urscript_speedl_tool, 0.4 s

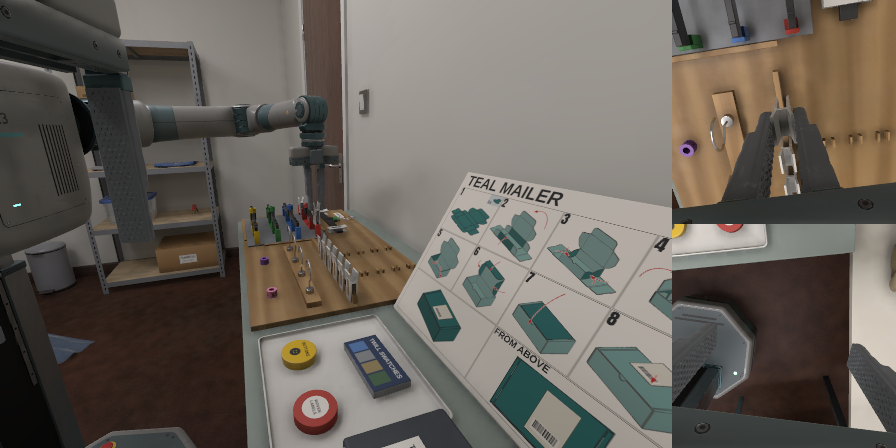R -166 76 186, 0 100 0, 6 0 -100, 128. L -63 213 891, 0 100 0, 96 0 29, 19. Base. Camera 352, -1 29 96, 100 3 0

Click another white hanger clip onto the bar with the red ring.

speedl(in_tool([0.000, -0.002, -0.001, 0.00, 0.00, 0.00]), a=5) # right
rq_move(0) # right
speedl(in_tool([0.183, 0.036, 0.009, 0.00, 0.01, -0.02]), a=5) # left
rq_move(254) # left
set_base([0.000, 0.000, 0.000])
